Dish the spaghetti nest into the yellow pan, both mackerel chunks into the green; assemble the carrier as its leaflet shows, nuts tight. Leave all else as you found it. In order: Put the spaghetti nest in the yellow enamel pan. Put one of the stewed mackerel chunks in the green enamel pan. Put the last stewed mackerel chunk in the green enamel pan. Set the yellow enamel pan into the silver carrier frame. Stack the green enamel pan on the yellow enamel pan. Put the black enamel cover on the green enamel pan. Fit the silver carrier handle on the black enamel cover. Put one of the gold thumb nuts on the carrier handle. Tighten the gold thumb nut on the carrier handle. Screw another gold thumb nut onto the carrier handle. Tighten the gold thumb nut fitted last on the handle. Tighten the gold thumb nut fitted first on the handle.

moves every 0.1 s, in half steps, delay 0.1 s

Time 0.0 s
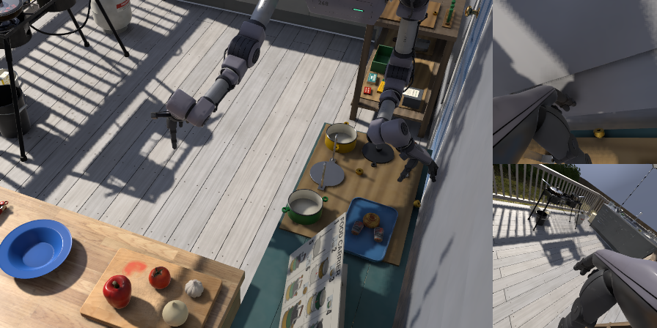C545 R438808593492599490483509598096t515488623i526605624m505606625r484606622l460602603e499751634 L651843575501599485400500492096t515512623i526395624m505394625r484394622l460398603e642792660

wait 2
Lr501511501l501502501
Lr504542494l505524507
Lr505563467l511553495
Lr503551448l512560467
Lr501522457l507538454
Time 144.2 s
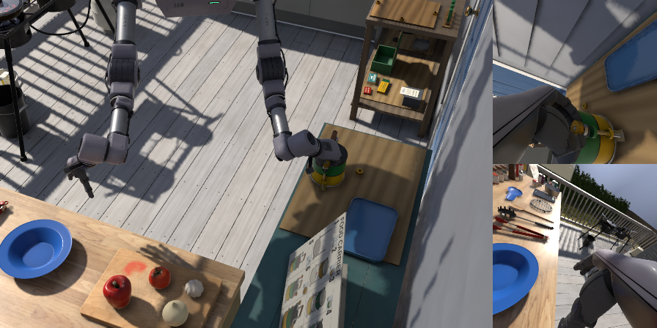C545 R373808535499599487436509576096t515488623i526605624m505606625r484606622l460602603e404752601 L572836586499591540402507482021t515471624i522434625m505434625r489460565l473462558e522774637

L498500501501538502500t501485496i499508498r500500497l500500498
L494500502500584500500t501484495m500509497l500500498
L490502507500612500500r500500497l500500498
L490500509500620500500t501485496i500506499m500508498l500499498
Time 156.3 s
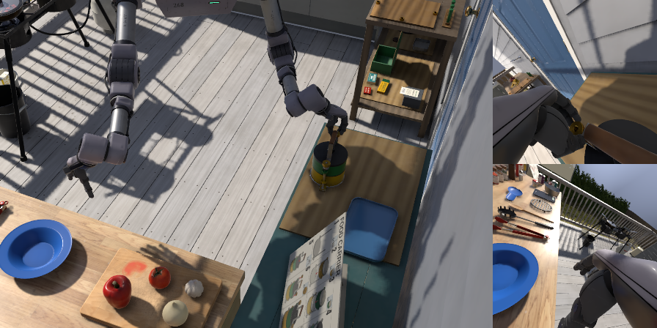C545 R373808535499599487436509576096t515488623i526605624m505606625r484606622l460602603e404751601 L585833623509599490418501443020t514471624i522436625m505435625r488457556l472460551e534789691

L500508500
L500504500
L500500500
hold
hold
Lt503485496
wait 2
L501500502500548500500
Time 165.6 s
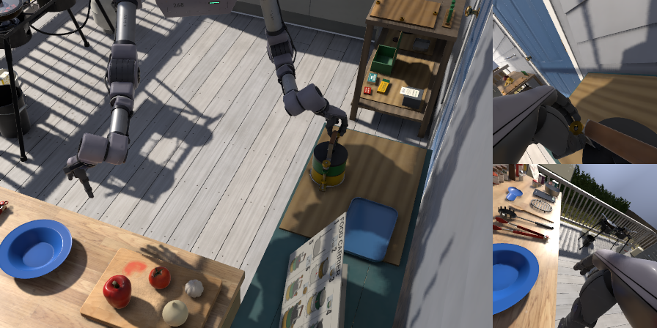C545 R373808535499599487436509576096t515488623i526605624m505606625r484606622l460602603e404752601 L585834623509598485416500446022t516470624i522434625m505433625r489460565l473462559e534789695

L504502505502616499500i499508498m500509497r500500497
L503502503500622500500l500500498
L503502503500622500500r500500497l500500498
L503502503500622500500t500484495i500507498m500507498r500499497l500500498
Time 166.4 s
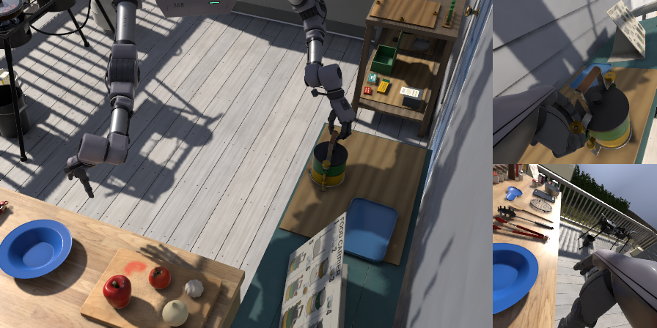C545 R373808535499599487436509576096t515488623i526605624m505606625r484606622l460602603e404751601 L585835624486599491445500583020t517470624i522435625m505434625r488459558l473462553e568762726

L499502502501456502500i500499500m500499500
L498502501500410500500t499501500
L496502499500386500500i500499500m500499500
L498500499499380498500t500502500i500499500m500498500
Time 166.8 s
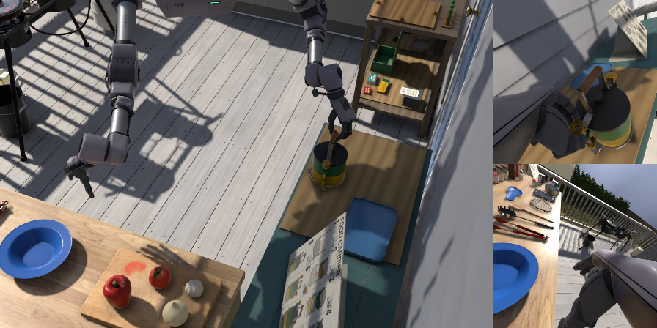C545 R373808535499599487436509576096t515488623i526605624m505606625r484606622l460602603e404752601 L585835624489598486422500562024t516472624i522433625m505433625r489460559l473462555e556772724

L499498498499382498500
L497500497500380500500t499501500i500501500m500501500r500500507l500500505
L497500497502382499500t499501500i500503500m500504500
L497500497502390499500l500500504
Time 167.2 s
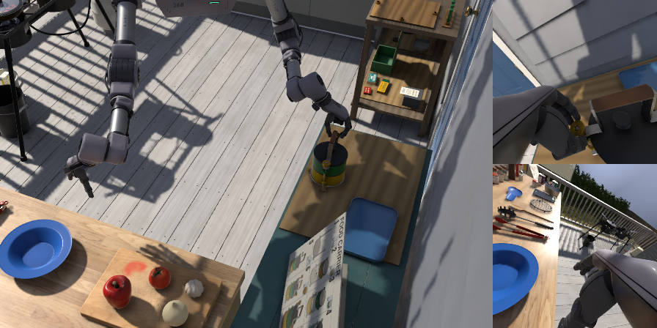C545 R373808535499599487436509576096t515488623i526605624m505606625r484606622l460602603e404752601 L585835624502598482402499483027t516474624i522433625m505432625r489461563l473462557e536788704

L497498497502428499500t500496500i500501500m500501500l500500501
L499498498502470499500t501488498i500504499m500503499r500499498l500500498
Lt501481495i499508498m500507497r500500497
Lt501485495i499507498m500506497r500500497l500500497
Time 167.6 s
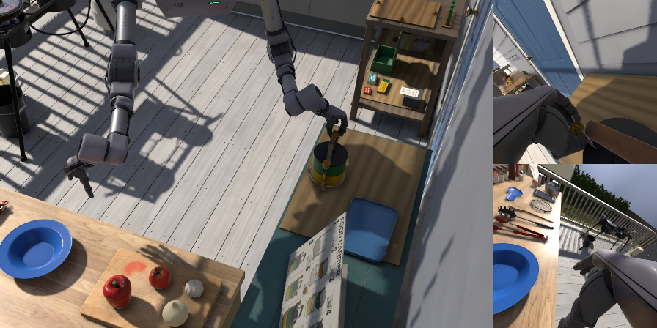C545 R373808535499599487436509576096t515488623i526605624m505606625r484606622l460602603e404752601 L585835623510598485417500444022t515471624i522435625m505434625r489460565l473462558e534789694

L500500500500508500500t501483495i499508498m500507498r500500497
L502502501500548500500t501484495m500506498r500500497l500500498
L503502503500592500500t501483495i499509497m500508497r500500497l500500498
L503500503500616500500r500499497l500500498
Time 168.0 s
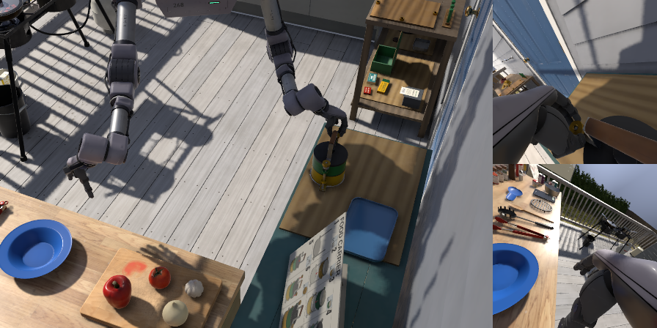C545 R373808534499599487436509576096t515488623i526605624m505606625r484606622l460602603e404751601 L585835623507598484407500462020t515470624i522435625m505434625r489460561l473462556e536788703

L503500503500622500500t502484496i499508498m500507498r500499497l500499498
L503500503500622500500
L502500501500622500500t501485495i499507498m500506498r500499498l500499498
L502502501499622502500t500486496l500499498
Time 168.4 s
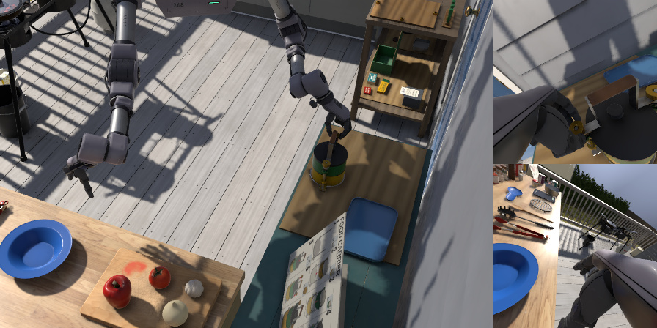C545 R373808535499599487436509576096t515488623i526605624m505606625r484606622l460602603e404751601 L585835624494599484406500535020t516470624i522435625m505435624r488459558l473461553e549778721

L502500501499614502500t500491498i500504499m500504499
L502500501498572501500t500497500i500502500m500502500l500500501
L500500500498516501500t501500500i500500501m500501500r500501501
L498502501501454502500t500501500i500499500m500499500
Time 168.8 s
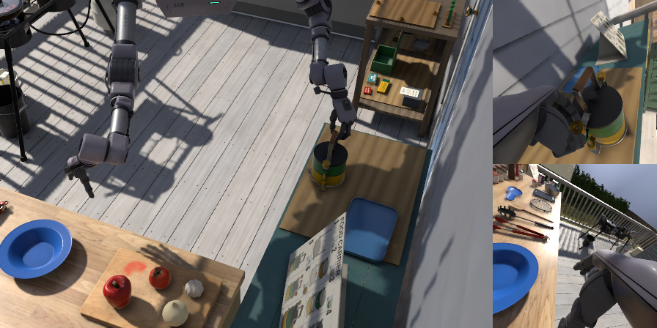C545 R373808535499599487436509576096t515488623i526605624m505606625r484606622l460602603e404751601 L585835624485599492453500589021t516471624i522434625m505434625r488458556l472461552e571759726

L498502501501410502500
L496502499500388500500i500499499m500498499
L498500499499380498500t500503500i500498500m500497500
L498500499499378498500m500497500
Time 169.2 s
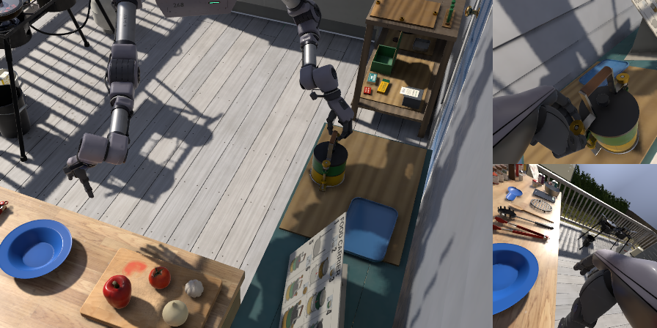C545 R373808535499599487436509576096t515488623i526605624m505606625r484606622l460602603e404752601 L585835624490598486417499555025t516472624i522433625m505433625r488459557l473461553e557771724

L497500497499378498500t499500500i500501500m500501501r500501509l500501506
L497500497502380499500t499499500i500504500m500504501
L497500497502386499500l500501505
L497498497502426499500t500495499i500502500m500501499r500500502
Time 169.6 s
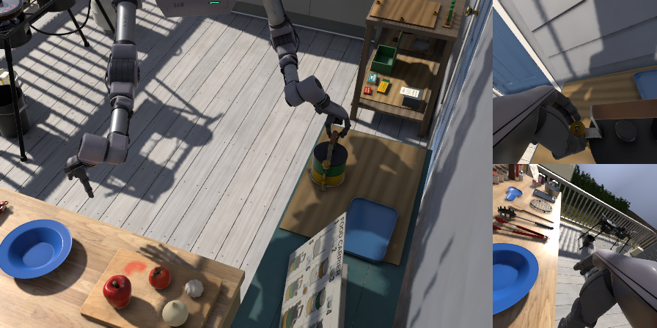C545 R373808535499599487436509576096t515488623i526605624m505606625r484606622l460602603e404752601 L585835624506598483407499464026t515474625i522434625m505433626r489460565l473462558e535789699

L499498498502478499500t501486497i500505499m500504498r500499498l500500499
L501502502502540499500t502480494i499508497m500508496r500500497l500500497
L503502503502590499500t502483495r500500497
L504500505500616500500r500500497l500500498
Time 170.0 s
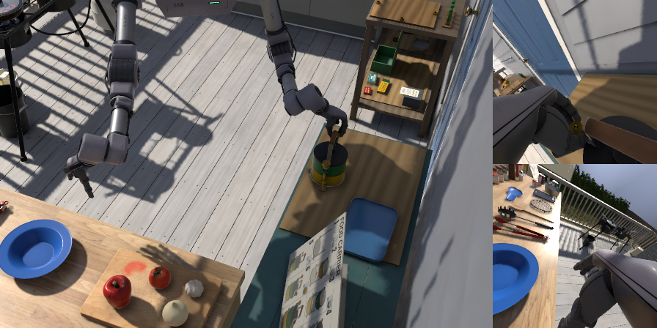C545 R373808534499599487436509576096t515488623i526605624m505606625r484606622l460602603e404751601 L585835623508598484411500455021t515470624i522435625m505434625r489460564l473462558e534789698

L503500503500622500500t501485496m500507498r500500497l500500498
L502500501500624500500t500484495r500500497l500500498
L502500501498622501500r500500497l500500498
L502500501499622502500l500499498
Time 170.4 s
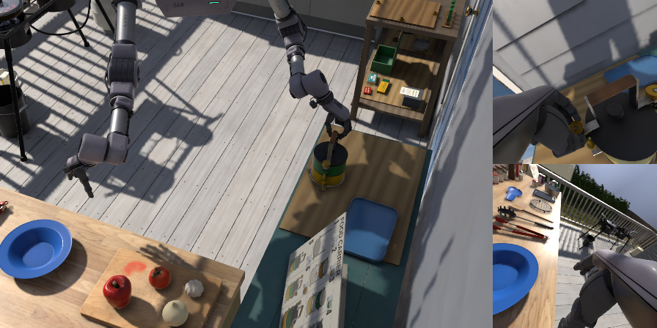C545 R373808535499599487436509576096t515488623i526605624m505606625r484606622l460602603e404751601 L585835623494599485406500535020t516470624i522436625m505435625r489460561l473462555e549778720

L502500501499612502500t500489497i500505499m500505499
L502498501498568501500t500497499i500502499m500502499r500500501l500500501
L502498501498518501500t500501500i500501500m500500499
L498502501500456500500i500500499
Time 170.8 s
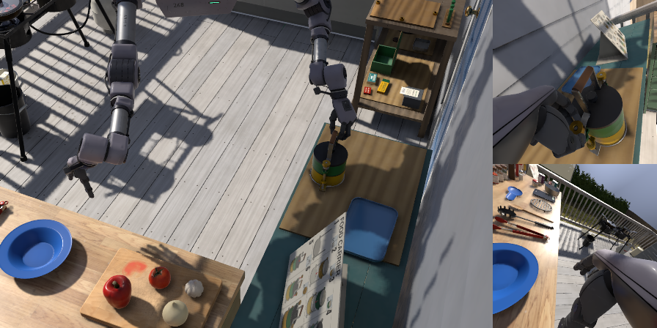C545 R373808535499599487436509576096t515488623i526605624m505606625r484606622l460602603e404751601 L585835624485599492453500588021t516470624i522435625m505434625r489460559l473461553e570759726

L498502501500410500500t500501500i500499500m500499500
L496502501500386500500t500501500
L498500499500378500500t500502500i500499500m500497500
L499498496500382500500t500502500i500499500m500498500
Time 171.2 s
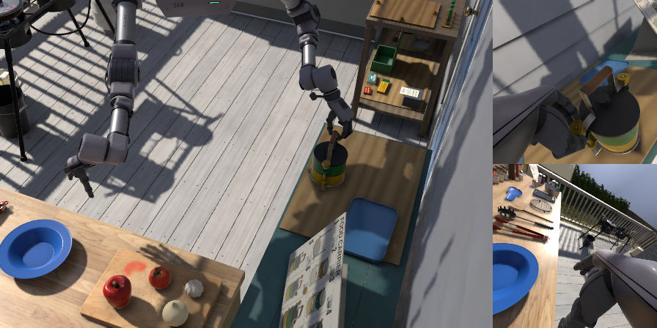C545 R373808535499599487436509576096t515488623i526605624m505606625r484606622l460602603e404752601 L585835624492598485411500546025t516472624i522432625m505432625r489460560l473462555e550777721

L497500497500378500500t499499500m500501500r500500506l500501505
L498500499501380498500t499497500i500503501m500503501
L497500497502388499500m500504500r500500505
L499498496502428499500t500499500i500501500m500501500
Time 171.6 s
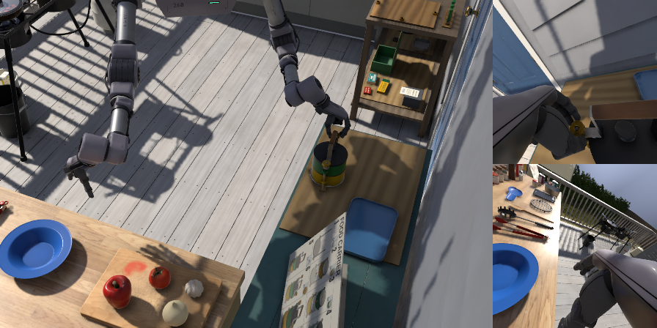C545 R373808535499599487436509576096t515488623i526605624m505606625r484606622l460602603e404752601 L585835624506598483407500464025t515473624i522433625m505433625r489460565l473463559e535789699

L501498498502478499500t501493498i500501499m500502499r500500499l500499499
L501502502502542499500t502486496i500505498m500505498r500500497l500500498
L501502504502590499500t502484495i500506498m500507497l500500497
L504500505500614500500t501488497i500505499m500506498r500500497
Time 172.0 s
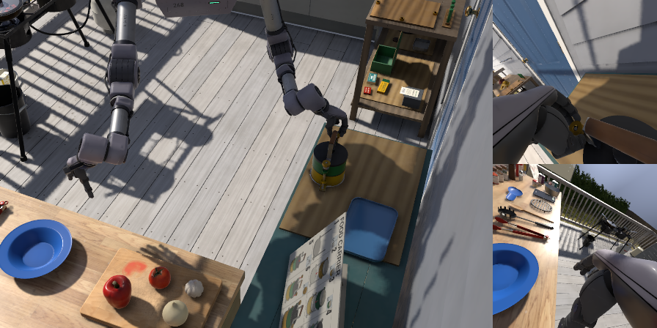C545 R373808534499599487436509576096t515488623i526605624m505606625r484606622l460602603e404751601 L585835623508598484411500455022t515471624i522434625m505433625r489460565l473462559e534789698

L503500503500624500500t500487497i500505499m500507498r500500497l500500498
L503500503500624500500t499484495i500506498l500500498
L502500501500622500500t499483495r500500497l500500498
L502500501499622502500t499484495l500500498
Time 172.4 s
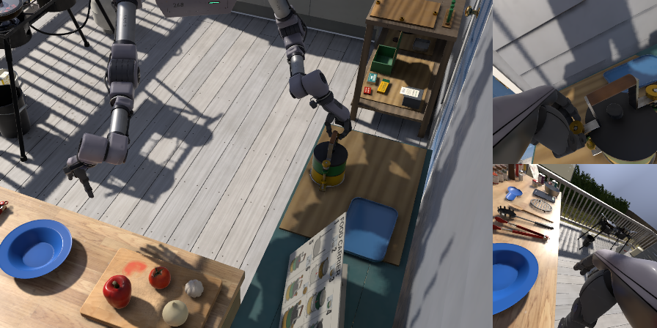C545 R373808535499599487436509576096t515488623i526605624m505606625r484606622l460602603e404751601 L585835623494599484406500535020t516470624i522435625m505434625r489460561l473463556e549778720

L502500501499616502500t499488497i500505499m500505498
L504498501498572501500t500496499i500502500m500502499r500500501l500500501
L502498501498516501500t501501500i500500501m500501500
L499500502500456500500i500499500m500499500
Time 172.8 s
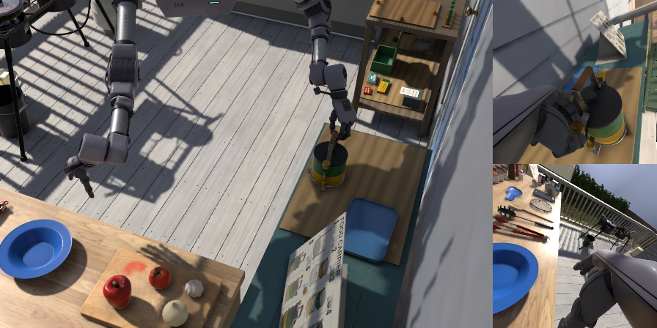C545 R373808535499599487436509576096t515488623i526605624m505606625r484606622l460602603e404751601 L585835624485599492454500589022t516470624i522434625m505433625r489460559l473463555e570759726

L498502501500410500500t500501500
L496502499500386500500t500501500i500499499m500499500
L498500499500380500500t500502500i500499500m500498500
L499498498500380500500i500499500
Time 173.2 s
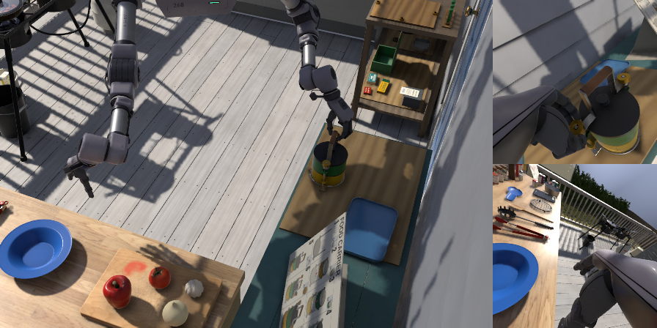C545 R373808535499599487436509576096t515488623i526605624m505606625r484606622l460602603e404752601 L585835624490598486416500554025t516472624i522433625m505432625r489460560l473463555e556772724

L498500499499380498500t499501500m500501500r500500506l500500504
L497500497501380498500t499501500i500503500m500504500
L497500497502390499500
L497498497502428499500i500503500
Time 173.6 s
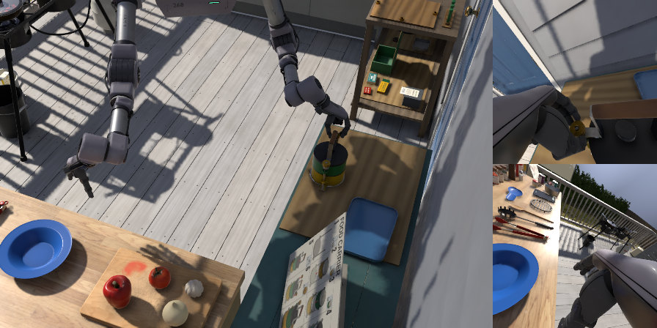C545 R373808535499599487436509576096t515488623i526605624m505606625r484606622l460602603e404752601 L585835624505598483404500473027t515474624i522432625m505433625r489460565l473463558e537787705

L499500498502472499500t500493499i500501500m500502499r500500499
L498502501t501485497i500504499m500506498r500500497l500500498
Lt502480495i499507498m500508497
L500500500500508500500t501485496i500506498m500506498r500500497l500500497
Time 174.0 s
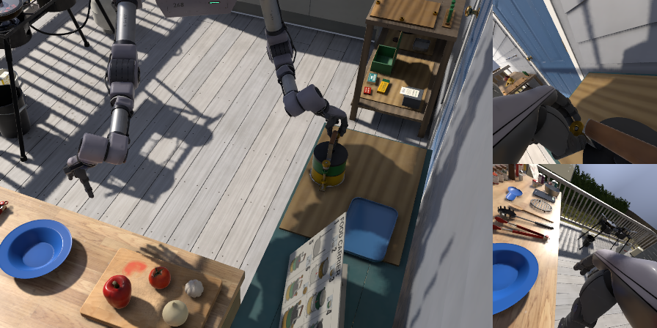C545 R373808535499599487436509576096t515488623i526605624m505606625r484606622l460602603e404752601 L585835623510598485417500444022t515471624i522435625m505435625r489460565l473463559e534789694

L502500501500546500500t501485496i499508498m500509497r500500497
L503500503500590500500t501486496l500500498
L503500503500614500500t501485496r500500497l500500498
L502500501500622500500m500508497l500500498
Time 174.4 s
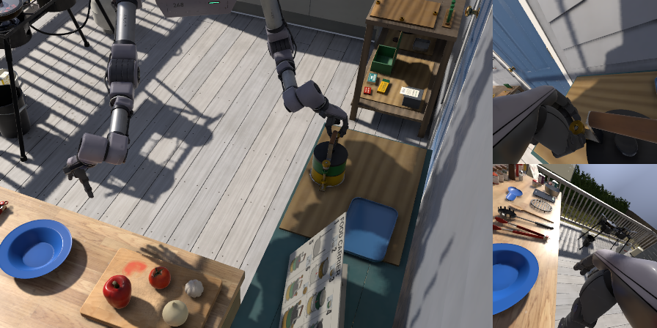C545 R373808535499599487436509576096t515488623i526605624m505606625r484606622l460602603e404751601 L585835623505598483404500472020t515470624i522435625m505435625r489460561l473463556e536788704

L502500501500624500500t500487496i500506498m500506498r500499497l500499498
L502500501498624501500t500489497i500505499l500499498
L501500502499620502500t500490498i500504499m500505499r500499498l500499498
L501500502499610502500t500492498i500504499m500504499
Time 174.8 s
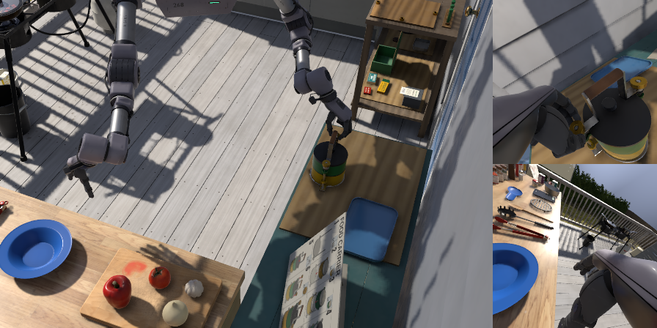C545 R373808535499599487436509576096t515488623i526605624m505606625r484606622l460602603e404751601 L585835624490599487422500563020t515470624i522435625m505435625r488459557l473462553e562767726

L500500500498572501500t500497499i500502499m500502499r500500501l500500501
L500500500498522501500t500501500i500501500m500501500
L498502501501460502500i500500499m500500499
L498502501501414502500t500501500i500499500m500500499
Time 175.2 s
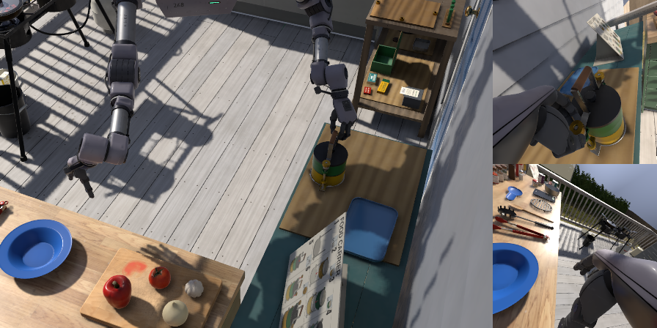C545 R373808535499599487436509576096t515488623i526605624m505606625r484606622l460602603e404751601 L585835624485599492454501589022t515471624i522434625m505434625r488459558l473462553e571759726

L496502501500386500500t500501500m500499500
L498500499499378498500t500503500i500498500m500498500
L498500499499378498500i500498500m500498500
L497500497500380500500t500498500i500500501m500501500r500501508l500501506
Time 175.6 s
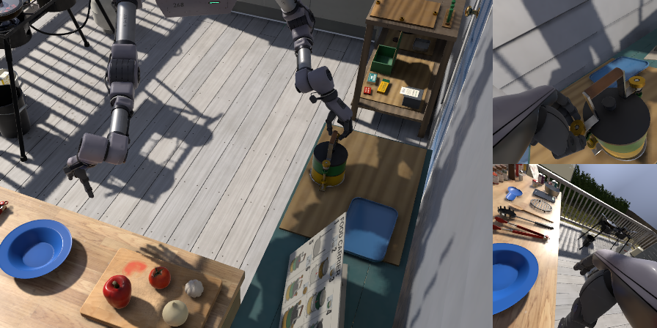C545 R373808535499599487436509576096t515488623i526605624m505606625r484606622l460602603e404752601 L585835624493598484408500538026t515473624i522432625m505433625r488459558l473462554e551776722

L498500499502380499500i500503500m500504500
L497500497502386499500i500505500
L497498497502420499500t501493498i500503499m500501499r500500501l500500501
L501498498502470499500t501486496i500505498m500504498r500500497l500500498
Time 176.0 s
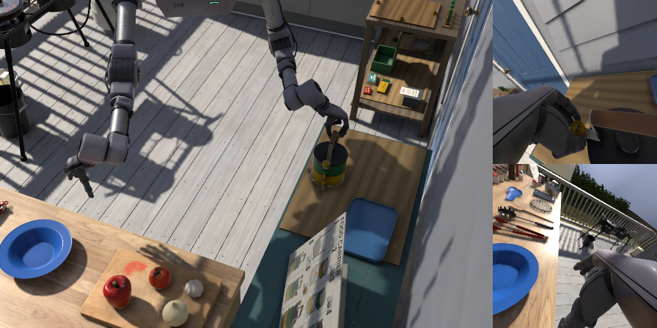C545 R373808535499599487436509576096t515488623i526605624m505606625r484606622l460602603e404752601 L585835624508598484413499451023t515473624i522434625m505435625r489460566l473463559e534789696

L502500501502536499500t502482495i499507498m500508497
L503502503502586499500t502483495i499507498m500508497r500500497l500500497
L503500503500614500500t502483495i499508498m500509497r500500497
L505500503500622500500m500508497l500500498
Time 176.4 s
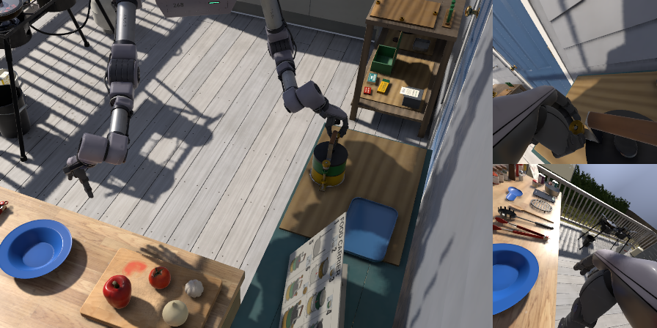C545 R373808535499599487436509576096t515488623i526605624m505606625r484606622l460602603e404751601 L585835623505599484405500470020t515470624i522435625m505435625r489460563l473463557e536788703

L504500501498622501500r500500497l500500498
L502500501498622501500t500484495i500507498m500506498r500499497l500500498
L502500501498620501500
L502500499498614501500t500487497i500505499m500505499r500500498l500500498
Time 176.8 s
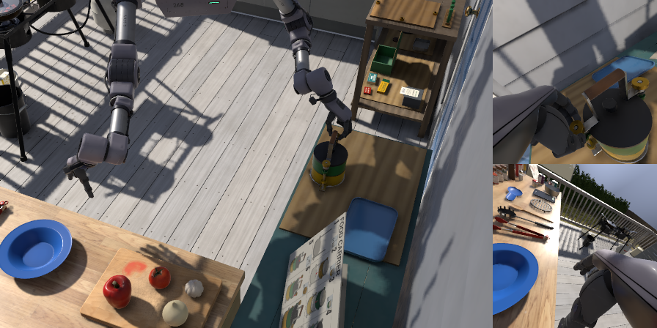C545 R373808535499599487436509576096t515488623i526605624m505606625r484606622l460602603e404751601 L585835624491599486415500553020t516470624i522435625m505435624r489459559l473463554e555773724

L502498499498576501500t500495499i500502500m500503499r500501500l500500499
L502498499498526501500t501501500i500501500m500501500r500501501l500500501
L498502501501466502500i500500499m500500499r500500502
L498502501501418502500t500501500m500499500
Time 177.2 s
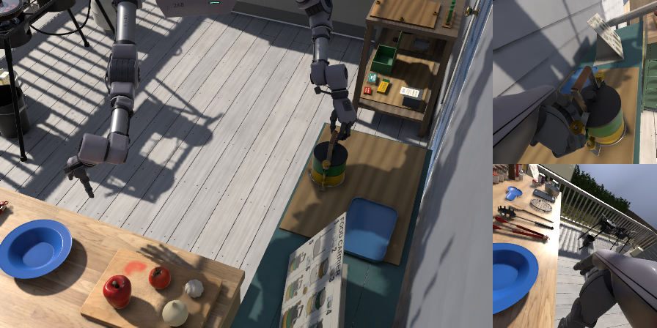C545 R373808535499599487436509576096t515488623i526605624m505606625r484606622l460602603e404751601 L585835624485599492454501589022t516471624i522434625m505434625r489460558l473463553e571759726

L496502501500388500500i500499500
L498500501499378498500t500502500i500498500m500498500
L498500499499378498500
L497500497500378500500t499500500i500499500m500500501r500501507l500500505
